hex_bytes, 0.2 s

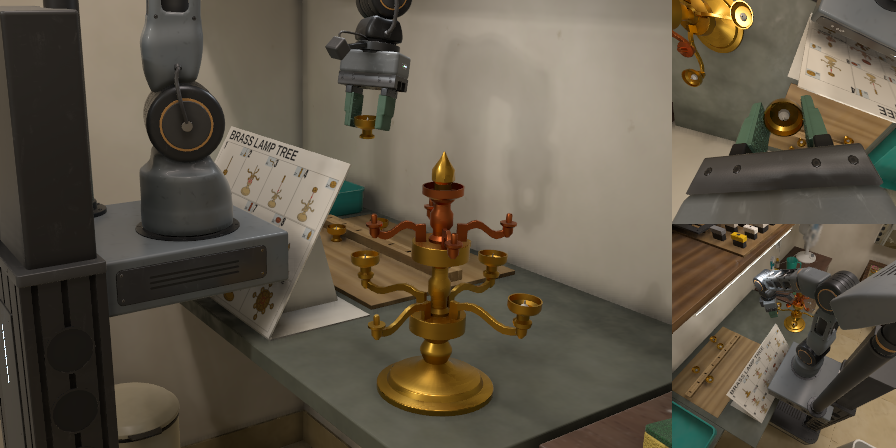R 51 200 1269, -12 97 -20, -89 -2 45, 40. Base. Camera 533, 0 28 96, 100 -1 0

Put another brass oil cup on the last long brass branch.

A506867FB7A87F2999ACD800800800
